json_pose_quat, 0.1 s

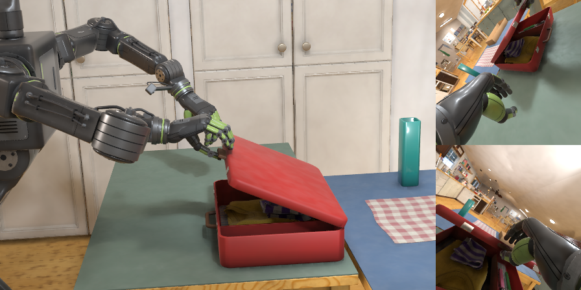R 506 -79 214, 69 1 -72, 72 -1 69, 23, tips 15 28 125, 21 66 125, 4 65 125, -13 67 122, -27 69 109. L 457 256 145, 8 -1 -100, -75 66 -6, 30, tips 15 -24 124, 21 -69 125, 4 -70 125, -12 -70 122, -28 -72 109. Base. Camera 456 -1635 672, 2 96 -28, 100 -4 -5
{"right": {"position": [0.506, -0.079, 0.214], "rotation": [0.262, 0.657, 0.655, 0.267], "gripper": 0.023, "thumb": [0.015, 0.028, 0.125], "index": [0.021, 0.066, 0.125], "middle": [0.004, 0.065, 0.125], "ring": [-0.013, 0.067, 0.122], "little": [-0.027, 0.069, 0.109]}, "left": {"position": [0.457, 0.256, 0.145], "rotation": [0.033, -0.410, 0.911, -0.019], "gripper": 0.030, "thumb": [0.015, -0.024, 0.124], "index": [0.021, -0.069, 0.125], "middle": [0.004, -0.070, 0.125], "ring": [-0.012, -0.070, 0.122], "little": [-0.028, -0.072, 0.109]}, "base": [0.000, 0.000, 0.000]}

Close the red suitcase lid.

{"right": {"position": [0.499, -0.078, 0.200], "rotation": [0.268, 0.656, 0.651, 0.273], "gripper": 0.021, "thumb": [0.014, 0.029, 0.125], "ring": [-0.012, 0.067, 0.121]}, "left": {"index": [0.021, -0.070, 0.125], "middle": [0.004, -0.070, 0.126], "ring": [-0.012, -0.070, 0.121], "little": [-0.027, -0.072, 0.109]}}
